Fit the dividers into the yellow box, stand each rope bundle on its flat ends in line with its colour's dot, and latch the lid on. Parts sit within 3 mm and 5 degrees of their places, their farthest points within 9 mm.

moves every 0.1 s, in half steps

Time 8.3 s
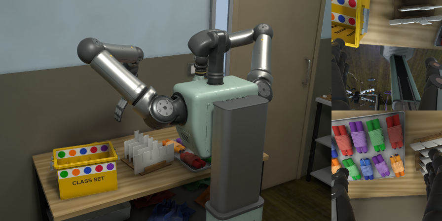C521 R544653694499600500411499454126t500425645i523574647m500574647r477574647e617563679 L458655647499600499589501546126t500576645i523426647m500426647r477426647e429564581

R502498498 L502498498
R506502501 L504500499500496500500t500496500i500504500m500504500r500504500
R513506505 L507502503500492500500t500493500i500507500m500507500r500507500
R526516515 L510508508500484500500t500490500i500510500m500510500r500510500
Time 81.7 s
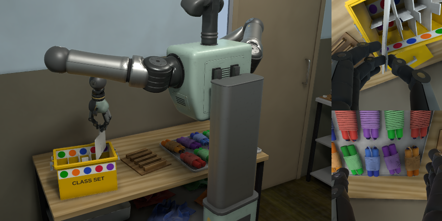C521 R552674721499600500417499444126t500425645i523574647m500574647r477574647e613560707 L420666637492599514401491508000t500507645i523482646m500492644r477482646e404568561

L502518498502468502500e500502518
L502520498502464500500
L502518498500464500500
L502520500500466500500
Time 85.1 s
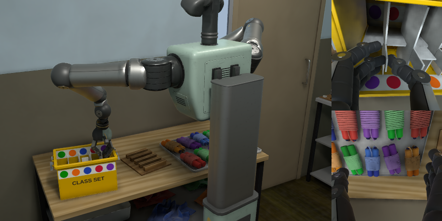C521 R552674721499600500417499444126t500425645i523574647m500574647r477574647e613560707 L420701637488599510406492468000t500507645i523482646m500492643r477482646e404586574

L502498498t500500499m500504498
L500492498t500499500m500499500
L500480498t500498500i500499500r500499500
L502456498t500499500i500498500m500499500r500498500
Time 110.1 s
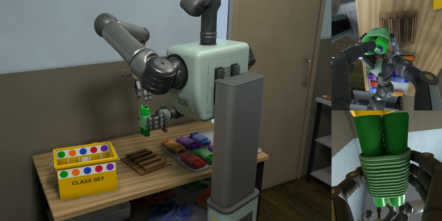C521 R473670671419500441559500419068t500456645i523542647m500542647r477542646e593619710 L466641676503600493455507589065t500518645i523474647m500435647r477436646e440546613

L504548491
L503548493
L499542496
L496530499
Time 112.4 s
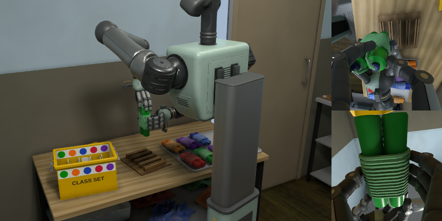C521 R473670671419500441559500419068t500455645i523541647m500541647r477541646e593619710 L466654676503600492455508589058t500507643i523474647m500431645r477434646e440553617

Lt500492497m500507502
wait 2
Rt500517498i500491499m500491499r500491499 Lm500505502r500504501
Rt500499500i500499500m500499500r500499500 Lr500506501
Ri500501500m500501500r500501500 Lm500506502r500507502
Lm500507502
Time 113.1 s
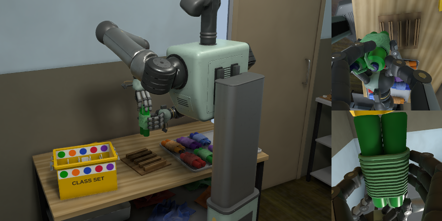C521 R473670671419500441559500419072t500452645i523542647m500542647r477542646e593619710 L466654676502600492455509589057t500505643i523474647m500431646r477433646e440553617

R500500498500500500500t500501500i500501500m500501500r500501500 L501498496
Rt500501500i500501500m500501500r500501500 Lm500507502
Rt500496500i500506500m500506500r500506500
R501498496t500492500i500510500m500510500r500510500
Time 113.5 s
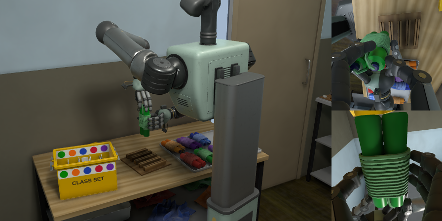C521 R473670671419500441559500419076t500451645i523546647m500545647r477545646e593619710 L466654676502600491455509589057t500506643i523474647m500431646r477433646e440553617

Rt500488500i500511500m500511500r500512500
Rt500489500i500511500m500511500r500511500
Rm500508500r500508500
hold
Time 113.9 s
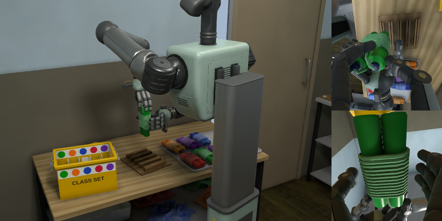C521 R473670671419500441559500419098t500441645i523557647m500557647r477557646e593619710 L466654676502600492455509589057t500506643i523474647m500431646r477433646e440553617

hold
Rt500499500
hold
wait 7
R502498498
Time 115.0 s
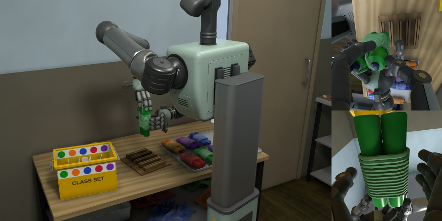C521 R473670671419500441559500419102t500439645i523558647m500559647r477559646e593619710 L466654676502600492455509589057t500506643i523474647m500431646r477433646e440553617

R504498499
R514498507 L499496496500498500500
R531498520 L497496495
R545500527499500494500 L490496490502490502500
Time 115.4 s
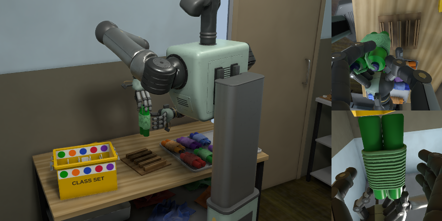C521 R477670674419500441559500419102t500439645i523558647m500559647r477559646e596618710 L466654676502600492453508588057t500506643i523474647m500431646r477433646e440553617

R549504528499500486500 L480494484502480502500
R551506525497502476500 L468490476500470502500
R550510520495502468500 L459492472500466502500
R549514516496502462500 L455494471501462504500
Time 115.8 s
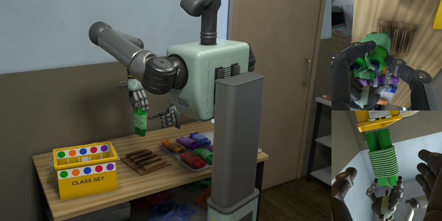C521 R489673680420514442556486419102t500439645i523558647m500559647r477559646e606610711 L458653672502600494434506575057t500506643i523474647m500431646r477433646e434553612

R546516514496504462500 L455494471501462504500
R549518516496506462500 L457496473500462502500
R548518514496508462500 L459496472500462502500e475502471
R548518514496508462500 L456496471500462502500e477500470
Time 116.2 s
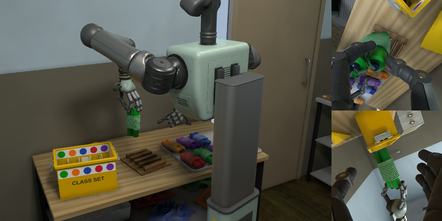C521 R499678684424535445545467417102t500439645i523558647m500559647r477559646e614602710 L449652666501600495415504553057t500506643i523474647m500431646r477433646e428554604

R547518510496508464500 L456496471502462502500
R548520512496510464500 L455498471500462502500
R546520512498512464500 L455498471500462502500
R544520513498514464500e516476496 L457498473502462502500
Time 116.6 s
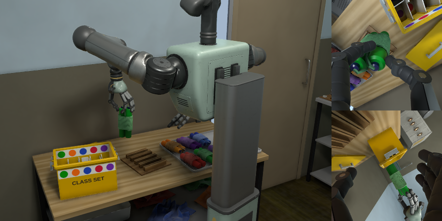C521 R510683687431553451526455415102t500439645i523558647m500559647r477559646e620597709 L439652661501600496403502525057t500506643i523474647m500431646r477433646e422555597

R545520510498514466500e514478497 L457498473502462502500
R545522510500516465500e510484498 L456498471500462502500
R547522510500518465500 L456498471500462502500e489492470
R545520510501518467500 L456498471502462502500e491486469
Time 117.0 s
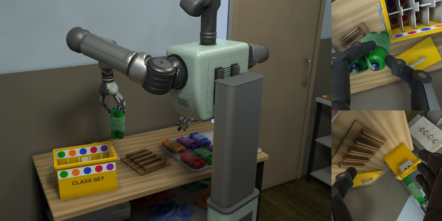C521 R520688690441569458502450413102t500439645i523558647m500559647r477559646e623593708 L429652655501600498400501497057t500506643i523474647m500431646r477433646e418555589

R545522510500518465500 L456498471502462502500e489494468
R544524513503520467500 L455498473502462502500
R545524510503520469500 L455500473502462500500
R545524510503522469500 L456500471502462500500
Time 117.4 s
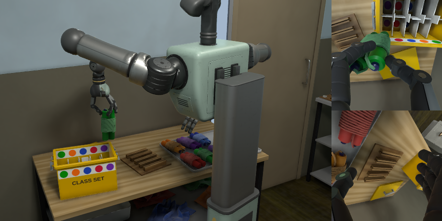C521 R529694693453581466480453414102t500439645i523558647m500559647r477559646e625591707 L421653650501600500404500471057t500506643i523474647m500431646r477433646e415556581

R543524511505522468500 L456498471502462502500
R543524509507522470500 L457498473502462502500
R543526509507524470500 L456500471502462500500
R543526509508524472500 L456500471502462500500
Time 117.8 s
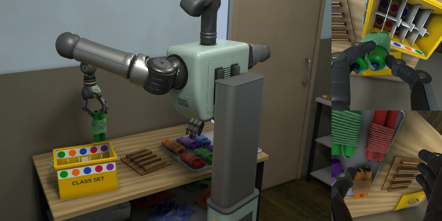C521 R540701696469593478452465419102t500439645i523558647m500559647r477559646e625591707 L410653644500600501419501442057t500506643i523474647m500431646r477433646e412558574

R545528510510526471500 L455500471502462500500e492506475
R543528509510526473500 L457500473502462500500e495502477
R543532509510526473500 L457500473504460499500
R539534508513526475500 L457500473504462499500
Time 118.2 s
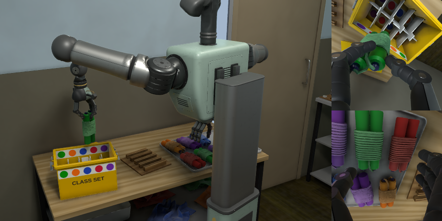C521 R550708699486598490432482429102t500439645i523558647m500559647r477559646e622593708 L401653639500600503439502421057t500506643i523474647m500431646r477433646e410559567

R537536508515526476500 L456500471502462500500
R530532506514524478500e459510518 L457502473502462500500
R521528503511518483500e460512515 L457502473504462499500
R513518501506510490500 L459502472504462499500
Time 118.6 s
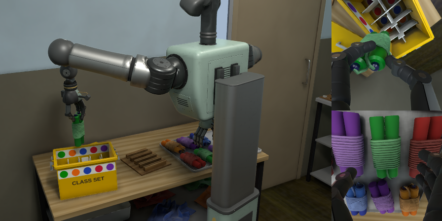C521 R555714701498600499421498439102t500439645i523558647m500559647r477559646e615596711 L392654634499600505461504408057t500506643i523474647m500431646r477433646e408562561

R508506498503504495500 L459502472502462498500
L459502472502462498500
L459502472504462499500
L459506472504462499500
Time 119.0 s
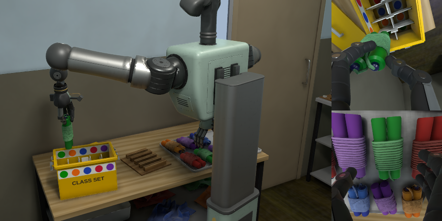C521 R556715701500600500419500441102t500439645i523558647m500559647r477559646e614596712 L381655628499600507493507400057t500506643i523474647m500431646r477433646e408565557

L459508474504464499500
L467508479502470500500
R500500500 L476506485502476500500
L490502492502486500500
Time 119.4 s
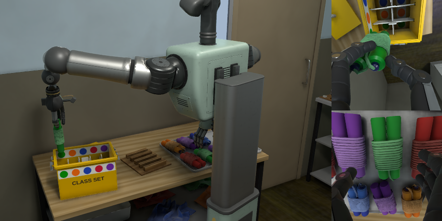C521 R556715701500600500419500441102t500439645i523558647m500559647r477559646e614596712 L374658624498600508514508401056t500506643i523474647m500431646r477434646e407567554

hold
hold
hold
L502498498
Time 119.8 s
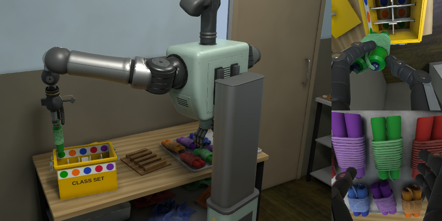C521 R556715701500600500419500441102t500439645i523558647m500559647r477559646e614596712 L374658624498600508515508401056t500506643i523474647m500431646r477434646e407568554

hold
hold
R504500499 L504498501
hold
hold
